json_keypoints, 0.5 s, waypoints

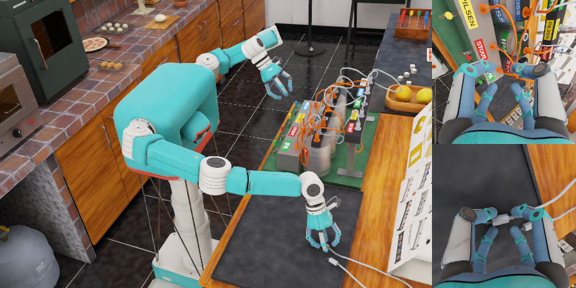R 682 -267 30, 29 -17 -94, 22 -95 24, 33, tips 0 -23 123, 24 0 124, 0 24 124, -24 0 123. L 401 220 264, 61 -11 -79, 68 59 44, 36, tips 0 25 123, 25 0 123, 0 -25 123, -25 0 123. Base. Camera 854 -1199 1138, -39 70 -59, 91 41 -11
{"right": {"points": [647.4, -246.6, 143.1, 676.2, -241.6, 23.7, 688.0, -292.0, 36.3], "thumb": [0.0, -23.1, 122.9], "index": [23.7, 0.0, 123.6], "middle": [0.0, 23.6, 123.7], "ring": [-23.9, 0.0, 123.2]}, "left": {"points": [328.3, 233.6, 358.4, 419.9, 236.9, 276.2, 382.1, 203.8, 251.7], "thumb": [0.0, 24.6, 122.9], "index": [25.1, 0.0, 123.0], "middle": [0.0, -24.7, 123.0], "ring": [-24.9, 0.0, 122.7]}, "base": [0.0, 0.0, 0.000]}

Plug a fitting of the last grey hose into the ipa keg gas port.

{"right": {"points": [647.8, -247.4, 140.4, 680.7, -258.5, 25.0, 685.0, -277.4, 29.8], "thumb": [0.0, 13.9, 100.6], "index": [-23.0, 0.0, 88.7], "middle": [0.0, -23.8, 88.0], "ring": [23.3, 0.0, 86.9]}, "left": {"points": [328.7, 232.7, 358.3, 420.7, 236.8, 276.4, 382.5, 203.5, 251.3], "index": [25.8, 0.0, 122.8], "middle": [0.0, -24.8, 123.0], "ring": [-25.6, 0.0, 123.4]}, "base": [0.2, 0.0, 0.000]}
